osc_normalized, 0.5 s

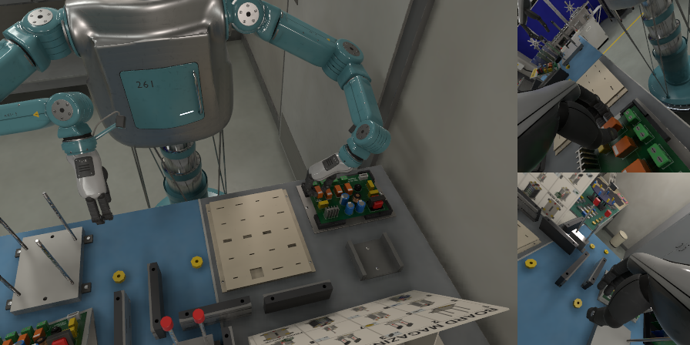R 445 -157 198, 0 0 -100, 100 0 0, 34, tips 15 23 124, 21 71 125, 4 71 125. L 397 372 47, 0 0 -100, 0 100 0, 10, tips 16 -34 124, 24 -60 125, 6 -58 125. Base. Camera 1000 47 892, -63 16 -76, 23 97 1

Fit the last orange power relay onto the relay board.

[0.000, 0.000, 0.000, 0.000, 0.000, 0.000, 0.30, 0.000, 0.000, 0.000, 0.000, 0.000, 0.000, 0.000, 0.000, 0.000, -0.001, 0.002, -0.018, -0.001, 0.000, -0.028, 1.00, -0.010, 0.005, 0.005, 0.000, 0.000, 0.000, 0.000, 0.000, 0.000, 0.000, 0.000, 0.000]
